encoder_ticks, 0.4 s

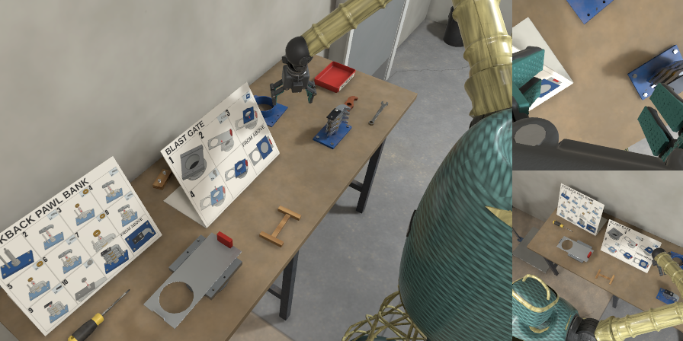R joints 140 53 13 112 -90 -53 -77, 673 -504 1069, 14 -21 -97, -85 -52 -1, 112. Torso joints 815. Base. Camera 264 657 2028, 29 -61 -74, -90 -43 0
3641,2655,2197,3322,1018,1444,1173,112,815,0,0,2048

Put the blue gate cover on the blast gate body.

3555,2629,2219,3221,1030,1467,1192,112,815,0,0,2048
